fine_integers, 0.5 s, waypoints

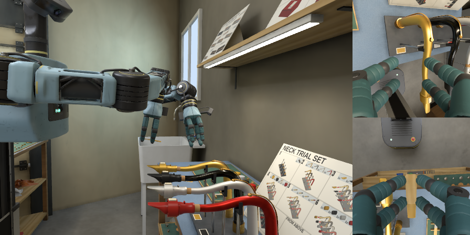R 390 99 283, -19 0 -98, 1 100 0, 12, tips 18 -14 130, 19 14 131, -19 14 130, -19 -13 130. L 574 118 269, 11 -48 -87, -7 -88 48, 35, tips 18 25 131, 19 -25 131, -19 -25 131, -19 25 131. Base. Camera 379 -862 427, 12 99 -7, 99 -12 1
38954,9913,28272,-81,-29544,-2,1236,1814,-1432,13022,1857,1425,13071,-1857,1362,13030,-1857,-1342,13035,57374,11849,26887,26329,-495,1746,3452,1829,2542,13071,1857,-2530,13061,-1857,-2498,13094,-1857,2465,13068,0,0,0

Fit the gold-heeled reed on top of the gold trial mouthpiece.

39005,9904,28252,-89,-29539,2,57,1814,-1141,12926,1857,809,12865,-1857,852,12811,-1857,-781,12826,57411,11851,26868,26317,-494,1741,3416,1829,2545,13068,1857,-2540,13055,-1857,-2508,13088,-1857,2473,13062,-3087,-6565,15
